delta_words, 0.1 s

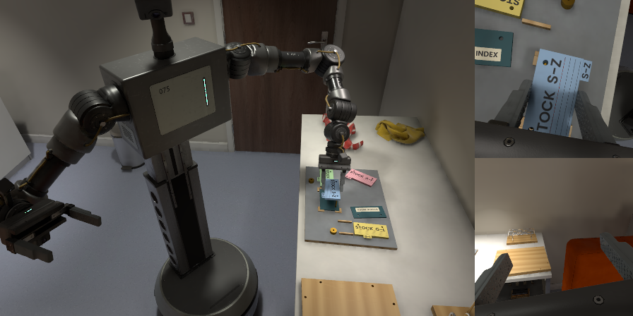R -349 474 413, 93 7 -36, -33 -27 -91, 110. L 300 847 920, -8 90 -43, -98 0 18, 54. Base. Camera 1778, -4 60 80, 100 7 0

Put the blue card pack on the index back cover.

R right 0 L down 1 close 10
